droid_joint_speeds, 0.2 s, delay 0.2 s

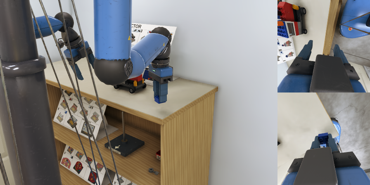R joints -15 -15 115 0 -100 38, 336 -148 59, 1 0 -100, -38 -92 0, 30. L joints -15 -43 139 0 -76 -78, 250 170 123, 33 -9 -94, -94 5 -34, 73. Torso joints 760. Base. Camera -445 -738 458, 69 62 -36, 66 -75 -3

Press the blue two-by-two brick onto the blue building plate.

[-0.61, 0.47, -0.05, 0.00, -0.37, 0.30, 1.00, -0.01, 0.00, 0.00, 0.00, 0.00, 0.01, 0.23, 0.000, 0.000, 0.000, 0.00]
